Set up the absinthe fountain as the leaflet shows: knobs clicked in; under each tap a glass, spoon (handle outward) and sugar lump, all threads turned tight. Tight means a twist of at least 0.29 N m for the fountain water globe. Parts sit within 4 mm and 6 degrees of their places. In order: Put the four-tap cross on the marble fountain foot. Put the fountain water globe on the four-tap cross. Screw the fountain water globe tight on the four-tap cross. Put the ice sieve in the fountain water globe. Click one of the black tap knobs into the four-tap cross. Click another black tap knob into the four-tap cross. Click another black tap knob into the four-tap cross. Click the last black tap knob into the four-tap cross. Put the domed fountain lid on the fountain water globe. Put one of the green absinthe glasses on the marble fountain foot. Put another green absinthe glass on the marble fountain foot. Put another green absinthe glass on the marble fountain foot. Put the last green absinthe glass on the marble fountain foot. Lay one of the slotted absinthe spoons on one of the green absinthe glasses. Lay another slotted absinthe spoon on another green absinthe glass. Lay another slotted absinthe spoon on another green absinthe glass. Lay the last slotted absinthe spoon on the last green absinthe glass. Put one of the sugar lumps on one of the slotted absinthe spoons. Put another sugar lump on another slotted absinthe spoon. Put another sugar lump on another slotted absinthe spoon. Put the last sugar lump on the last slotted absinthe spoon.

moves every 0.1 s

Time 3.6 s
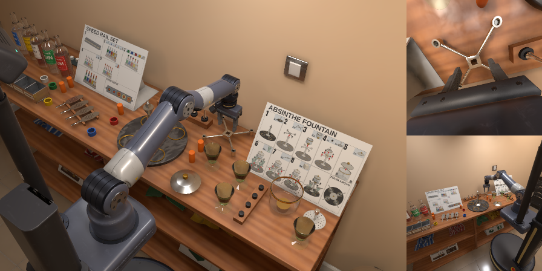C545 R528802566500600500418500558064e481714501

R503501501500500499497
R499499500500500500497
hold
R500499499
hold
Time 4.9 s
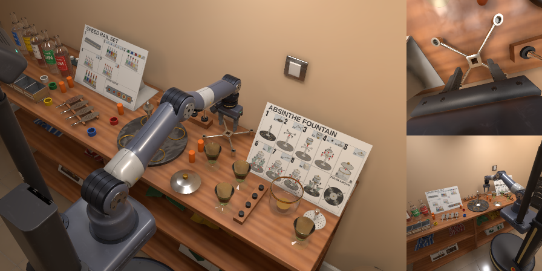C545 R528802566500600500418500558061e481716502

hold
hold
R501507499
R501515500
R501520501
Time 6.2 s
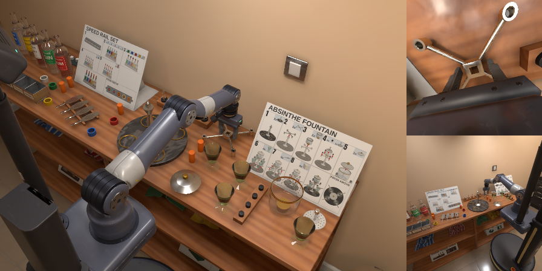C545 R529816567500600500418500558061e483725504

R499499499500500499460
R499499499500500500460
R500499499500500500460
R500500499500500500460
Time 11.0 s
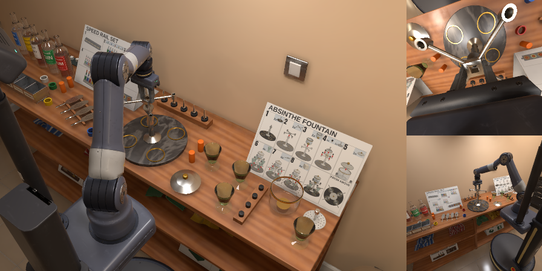C545 R444762563500600500416500554038e435669486

R500504498
R500504499
R500503499
R500503499
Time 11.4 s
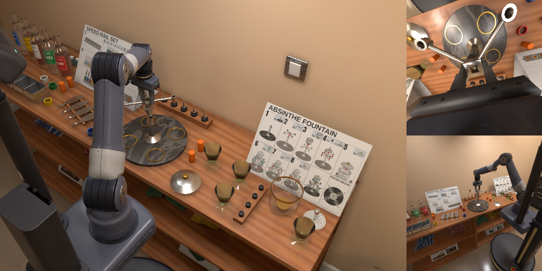C545 R444764563500600500416500554038e435670487

R501503498
R501503498
R501503498
R501504498
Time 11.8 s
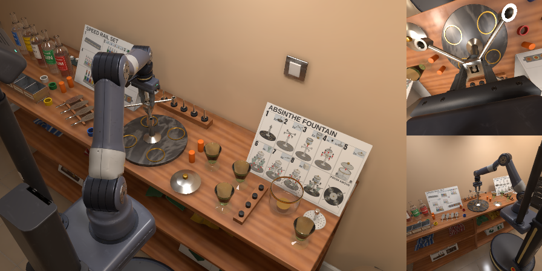C545 R444766563500600500416500554038e435670487

R501504498
R501504498
R501503498
R501503498
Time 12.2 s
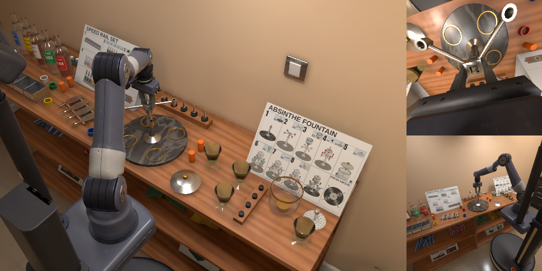C545 R444769563500600500416500554038e436671488

R501503499
R501505499
R501498499
hold
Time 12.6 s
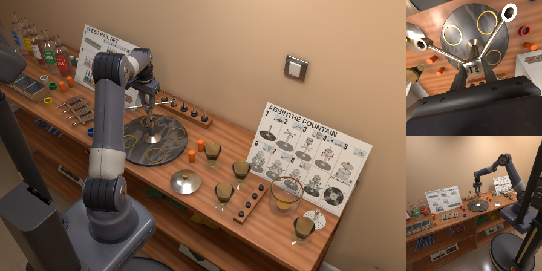C545 R444769563500600500416500554038e436671489

hold
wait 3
R501499498500500500524
hold
hold
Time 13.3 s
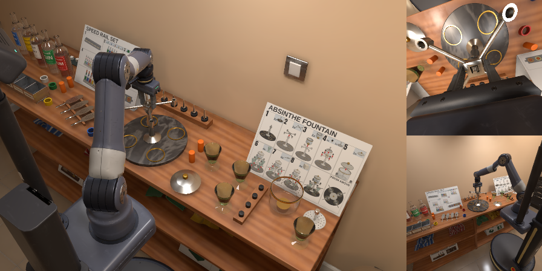C545 R445769563500600500416500554051e436671488

hold
hold
hold
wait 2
R500491499
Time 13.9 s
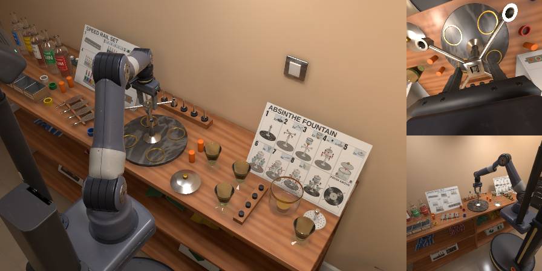C545 R444769563500600500416500554062e436671488

R501482498501499500500
R505477495501498500500
R511478491500497500500
R521483485499495500500
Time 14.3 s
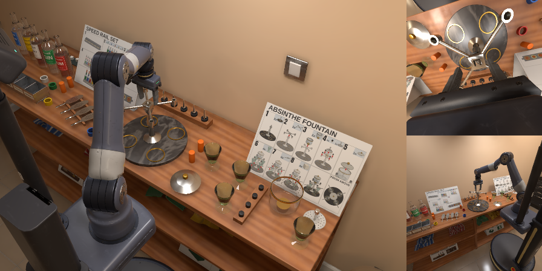C545 R447760561500600500414500551062e436668484

R530491479500492500503
R541498472500490500500
R547504467500489500500
R551508465500488500500
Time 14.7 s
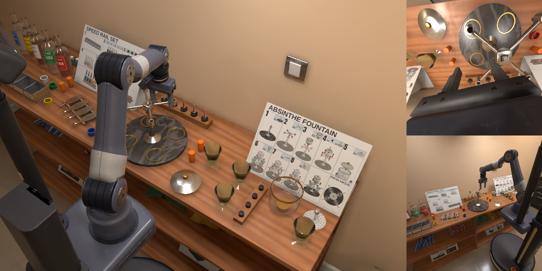C545 R463759550500600500408500538065e442664477

R551509464500488499500
R552510463499487499500
R551509465499487500503
R552509465500488500500
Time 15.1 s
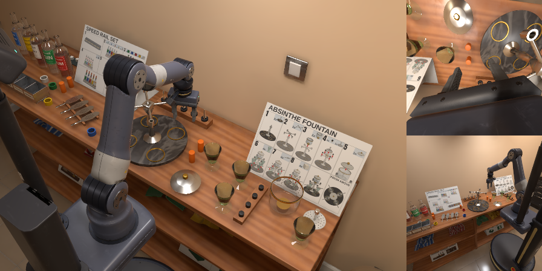C545 R486763535500600500402500520065e450663471

R551509465500488499504
R552509463500488499500
R552509464500488499505
R551510465499488499500
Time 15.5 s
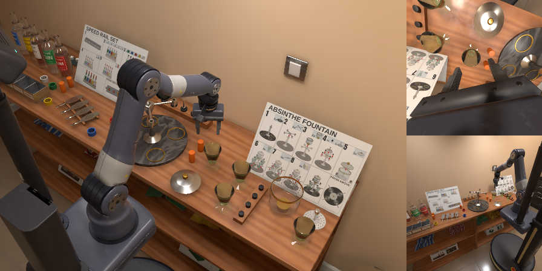C545 R509768520500600501400500502068e461664467

R550510465499488500500
R552510464500489500500
R552511464500490499500
R550511465500490499500
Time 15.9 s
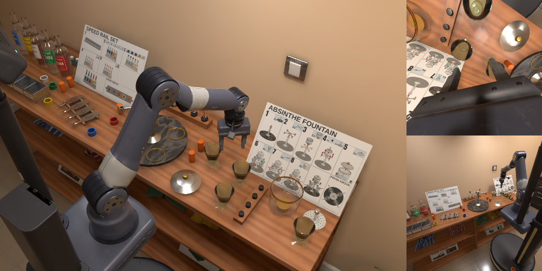C545 R532772505500600501401500485070e473669463

R551512465500491499500
R551512465499491499500
R550511465499491499500
R550511465500492500500
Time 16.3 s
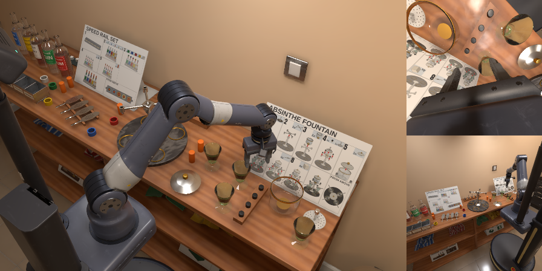C545 R554778490500600500404500471070e487678458

R550512465500492500500
R544511470500492499500
R536508475500493499500
R526505482500496499500
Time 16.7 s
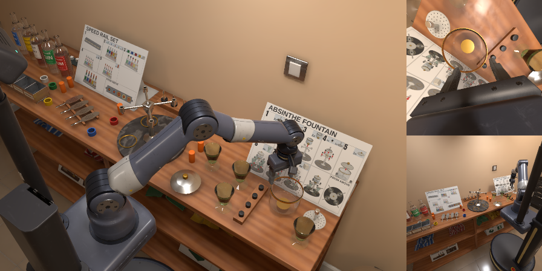C545 R574782476500600501408500460070e500690453

R516503489500498499500
R507501495
hold
hold
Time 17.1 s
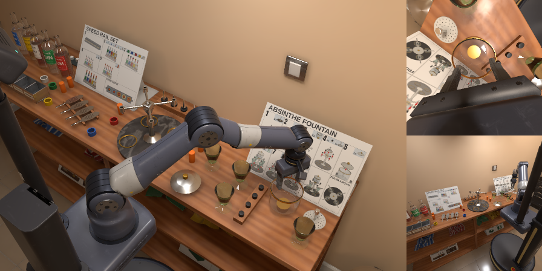C545 R578784473500600501409500458070e503694452

hold
hold
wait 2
R498499501
R497499501500499500500
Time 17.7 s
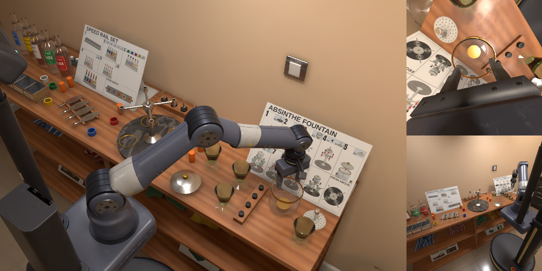C545 R578783473500600501409500458070e502693452

hold
R499499500500500500500
hold
R499500500
R499507500
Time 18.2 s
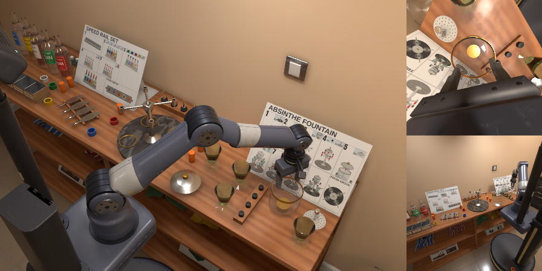C545 R578784474500600500409500458070e502693452

R500515500
R500521500
R500522500
R500520500
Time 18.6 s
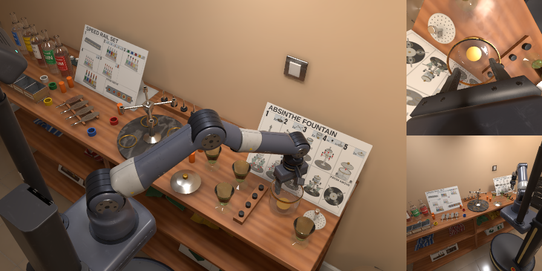C545 R578793474500600500409500458070e505697453

R499516500
R499511500
R499507500500500500540
R499503499
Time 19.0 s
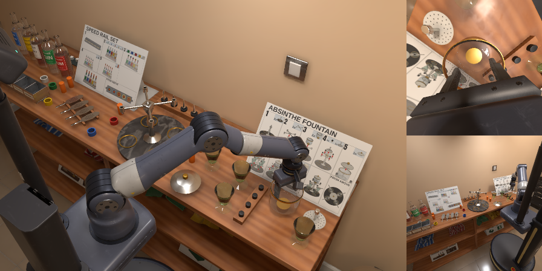C545 R578798474500600500409500458074e506700453

R499500499500499500500
hold
R499499500500498500500
hold
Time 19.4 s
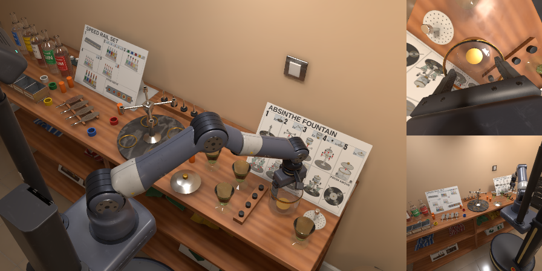C545 R578798474500600500410500456093e506700453

hold
hold
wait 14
R499491500
R499482500
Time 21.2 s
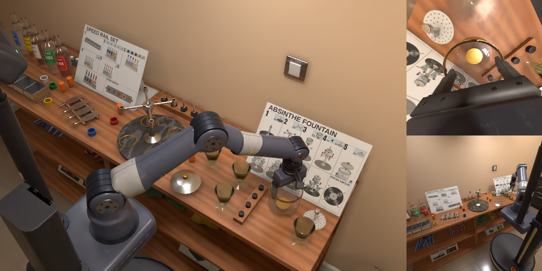C545 R578796474500600500410500456094e506700453

R498472500500499499500
R496467502500498499500
R490464506500493500500
R482463511500488500500
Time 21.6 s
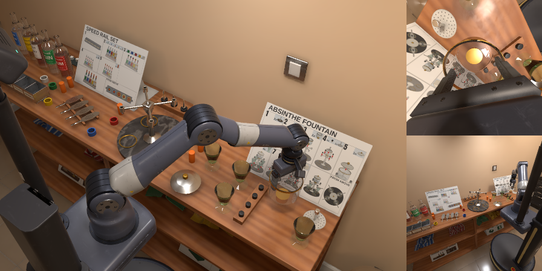C545 R575783476500600500414500449094e502693453

R472464518500482500500
R462466525500477500500
R455471530500475500500
R450475532500475500500
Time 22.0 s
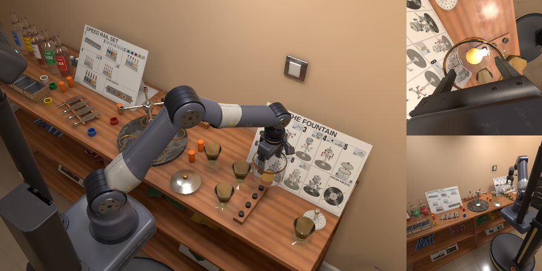C545 R558770487500600500436500423094e489679456

R448479533500475500500
R449481533500475500500
R448482533500475500500
R448482534500475500500
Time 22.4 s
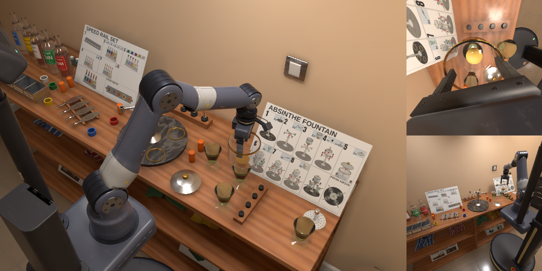C545 R536763502501600500470500405094e474668460

R448482534500475500500
R448482534500476500500
R448482534500476501500
R447482535500475501500
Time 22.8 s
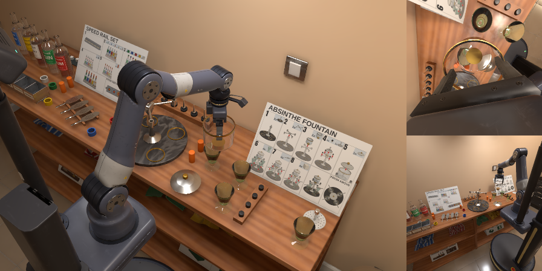C545 R513756517500600500507500400094e460663462

R448482534500475500500
R449482534500475500500
R449483534500475500500
R448482535501475500500
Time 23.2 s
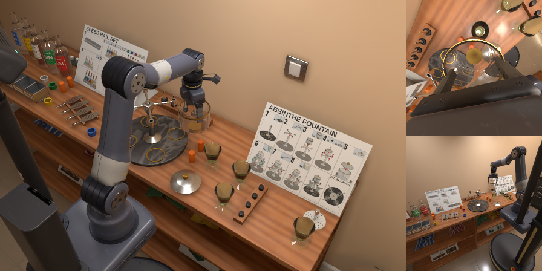C545 R490749532501600500544499410094e450660465

R449482534501476501500
R449483533500476501500
R449483534500476500500
R448482534500475500500
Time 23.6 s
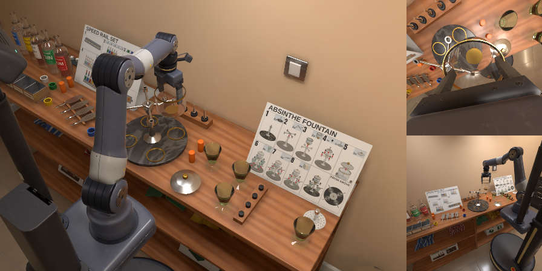C545 R467742547501600500574499433094e442660469

R450483533500476500500
R452485532501477500500
R460489527501481501500
R469492521501485501500
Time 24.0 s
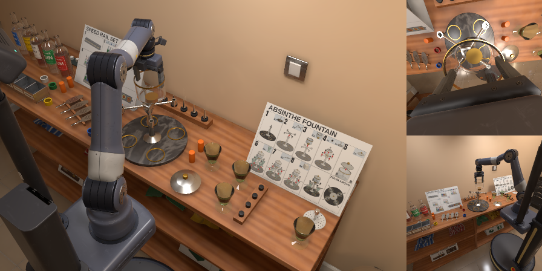C545 R448737560500600500592500460094e436663477

R481497512500490500500
R489501506500495500500
R496502501
R500501499
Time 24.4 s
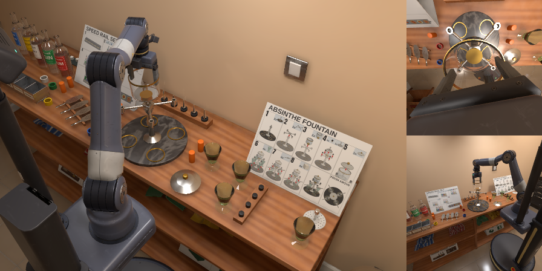C545 R443738563500600500594500466094e434665480

hold
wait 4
R500498499
R500498499500499500500
hold
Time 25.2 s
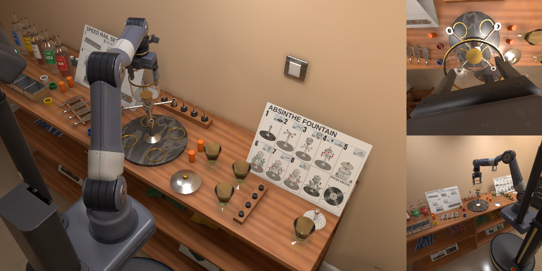C545 R443738563500600500594500467094e434665480

hold
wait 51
R501498497
R502500496
R503501496
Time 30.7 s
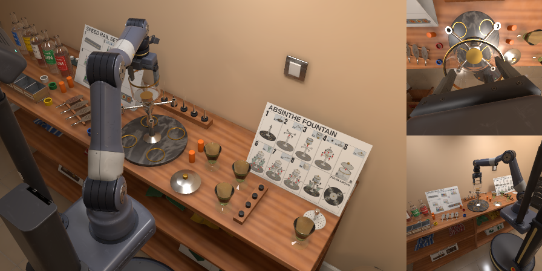C545 R444739563500600500594500467094e434665480

R502502497
R500502498500501500500
R500503499
R501504498500500500500
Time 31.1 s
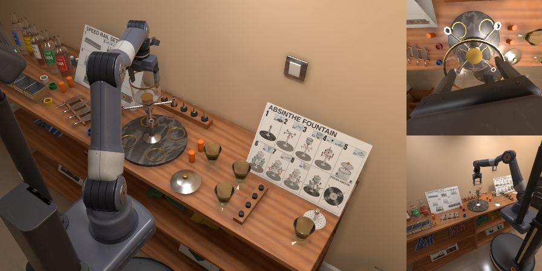C545 R444741563500600500594500466094e434665480

R501504498
R500499498
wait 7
R500499497500504500500
R500499497500523500500
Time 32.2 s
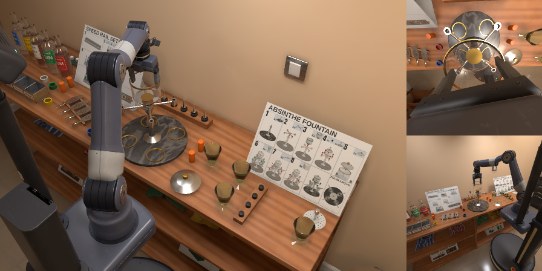C545 R444741563500600500593500464094e434665480

R500499497500544500500
R500499497500553500500
R500499497500555500500
R500499497500555500500
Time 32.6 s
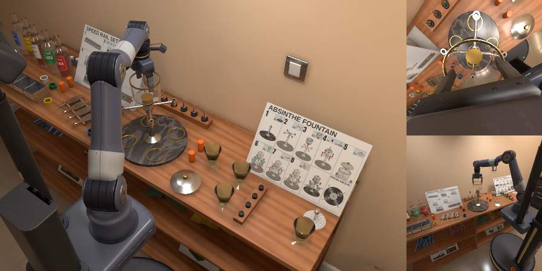C545 R444741563500600500545500411094e434665480

R500499497501555500500
R500499497501556499500
R500499497501554499500
R500499497501555499500
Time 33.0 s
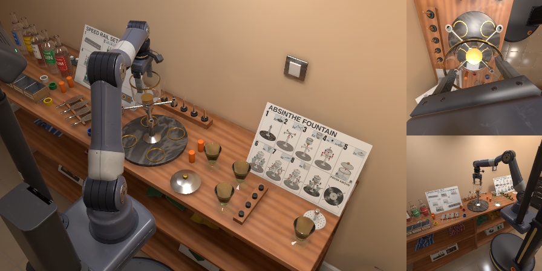C545 R444741563500600499464499407094e434665481

R501499497501555499500
R501499496501555499500
R501499496501556499500
R500499496501555499500
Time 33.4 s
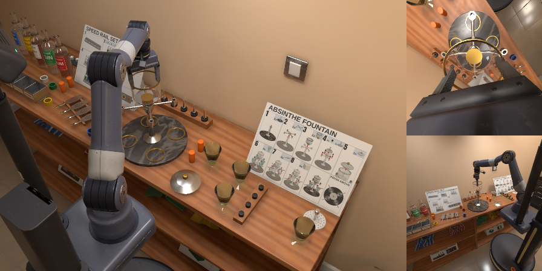C545 R444741563499600499407499464094e434665481

R500499496501555499500
R500499496501555499500
R500499496501555499500
R500499496501556498500
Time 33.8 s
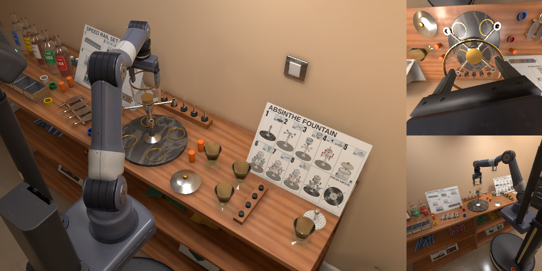C545 R444741563499600500410499544094e435665481

R500499496500556498500
R500499496500556499500
R499499496500556499500
R499499496500555499500
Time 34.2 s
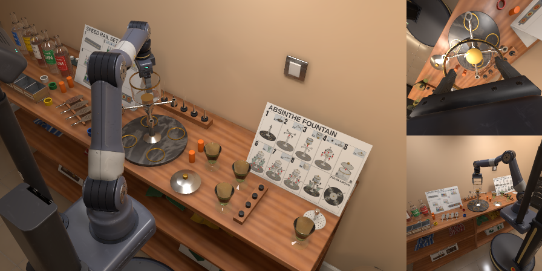C545 R444741563499600500473500596094e435665480

R499499496500555499500
R499499496500555499500
R499499497500555499500
R499499497500555499500
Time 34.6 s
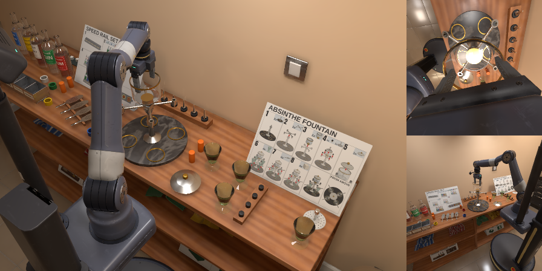C545 R444741563500600500553500585094e434665480

R499499497500555499500
R499499497500555499500
R499499497500552499500
R500499497500532499500
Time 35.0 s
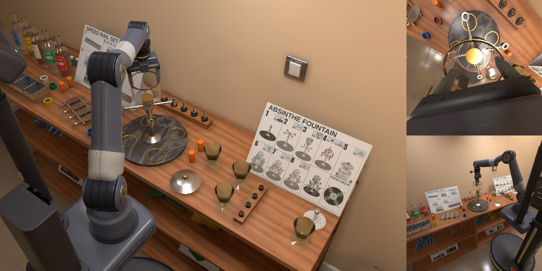C545 R444741563500600500598500520094e434665481

hold
hold
hold
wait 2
R500499497500499499490
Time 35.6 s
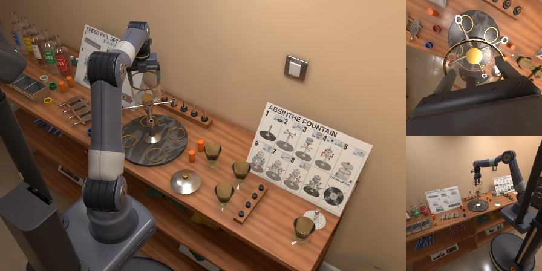C545 R444741563500600500600500510094e434665481

R500499497500494499490
R500499498500474499490
R500499499500453500500
R500499499500443500500
